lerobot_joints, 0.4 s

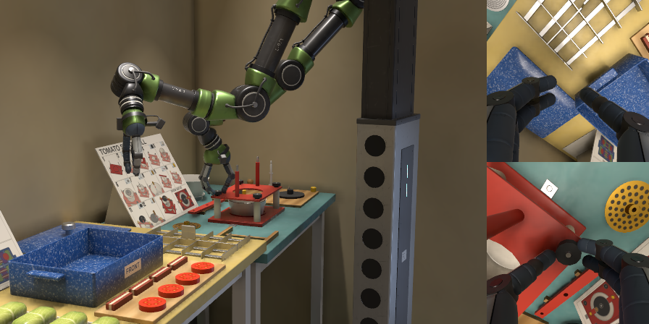R joints -50 37 34 -3 -111 -4, 406 156 107, 0 0 -100, 59 80 0, 27, tips 0 -23 144, 12 19 145, -12 24 146. L joints 48 18 90 -42 -106 -98, 353 630 253, 0 0 -100, -79 61 0, 27, tips 0 23 145, 12 -21 147, -12 -21 147. Torso joints 814. Base. Camera -736 1902 536, 51 -85 -16, -86 -51 0
{"right_j1.pos": -49.6, "right_j2.pos": 37.1, "right_j3.pos": 33.5, "right_j4.pos": -2.6, "right_j5.pos": -110.6, "right_j6.pos": -3.9, "right_grip.pos": 22, "right_thumb_x.pos": 0.0, "right_thumb_y.pos": -22.7, "right_thumb_z.pos": 144.3, "right_index_x.pos": 11.5, "right_index_y.pos": 19.3, "right_index_z.pos": 145.0, "right_middle_x.pos": -11.5, "right_middle_y.pos": 24.1, "right_middle_z.pos": 146.2, "left_j1.pos": 48.1, "left_j2.pos": 17.7, "left_j3.pos": 90.0, "left_j4.pos": -41.8, "left_j5.pos": -105.7, "left_j6.pos": -98.3, "left_grip.pos": 21, "left_thumb_x.pos": 0.0, "left_thumb_y.pos": 22.8, "left_thumb_z.pos": 145.3, "left_index_x.pos": 11.5, "left_index_y.pos": -21.4, "left_index_z.pos": 146.8, "left_middle_x.pos": -11.5, "left_middle_y.pos": -21.4, "left_middle_z.pos": 146.8, "t1.pos": 814.3, "forward.pos": 0.0, "left.pos": 0.0, "turn_left.pos": 0.0}

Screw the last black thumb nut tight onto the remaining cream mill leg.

{"right_j1.pos": -52.0, "right_j2.pos": 35.1, "right_j3.pos": 37.6, "right_j4.pos": -13.9, "right_j5.pos": -110.0, "right_j6.pos": -20.8, "right_grip.pos": 20, "right_thumb_x.pos": 0.0, "right_thumb_y.pos": -22.5, "right_thumb_z.pos": 144.1, "right_index_x.pos": 11.5, "right_index_y.pos": 17.4, "right_index_z.pos": 144.2, "right_middle_x.pos": -11.5, "right_middle_y.pos": 23.9, "right_middle_z.pos": 146.2, "left_j1.pos": 48.1, "left_j2.pos": 17.7, "left_j3.pos": 90.0, "left_j4.pos": -41.8, "left_j5.pos": -105.7, "left_j6.pos": -98.4, "left_grip.pos": 21, "left_thumb_x.pos": 0.0, "left_thumb_y.pos": 22.4, "left_thumb_z.pos": 145.9, "left_index_x.pos": 11.5, "left_index_y.pos": -21.4, "left_index_z.pos": 146.9, "left_middle_x.pos": -11.5, "left_middle_y.pos": -21.4, "left_middle_z.pos": 146.9, "t1.pos": 814.3, "forward.pos": 0.1, "left.pos": -0.1, "turn_left.pos": 0.0}
